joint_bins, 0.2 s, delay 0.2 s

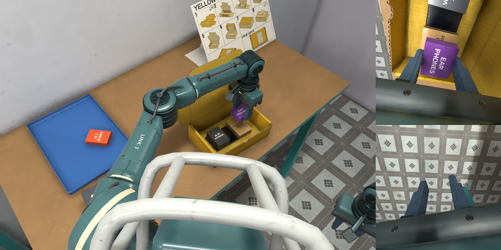R joints 105 48 -108 111 96 -80 60, 430 -194 95, 2 0 -100, -2 100 0, 35. L joints 93 23 -93 47 93 -90 4, 626 223 110, 1 0 -100, 36 93 0, 48. Torso joints 364. Base. Camera -32 -23 879, 51 37 -78, 58 -82 -1

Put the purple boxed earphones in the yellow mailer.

128 128 128 128 128 128 128 82 121 128 128 129 125 134 128 98 128 128 128 128
